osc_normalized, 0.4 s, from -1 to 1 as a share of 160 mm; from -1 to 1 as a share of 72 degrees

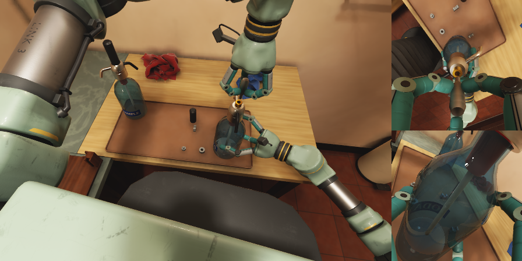R 463 -25 924, 35 92 -20, 94 -35 2, 106, tips 0 -72 145, 49 28 148, -47 29 147. L 445 -15 1128, -2 1 -100, 100 8 -2, 12, tips 0 15 132, 12 -6 132, -11 -7 132. Base. Head 14 57. Camera 94 15 1470, 53 14 -84, 25 -97 0

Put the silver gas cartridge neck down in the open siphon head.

[0.000, 0.003, 0.000, 0.000, 0.000, 0.000, -0.28, 0.000, 0.000, 0.000, 0.000, 0.000, 0.000, 0.000, 0.000, 0.000, 0.000, 0.004, -0.007, 0.000, 0.000, 0.000, 1.00, 0.000, 0.000, 0.000, 0.000, 0.000, 0.000, 0.000, 0.000, 0.000, 0.000, 0.000, 0.000, 0.000, 0.000]
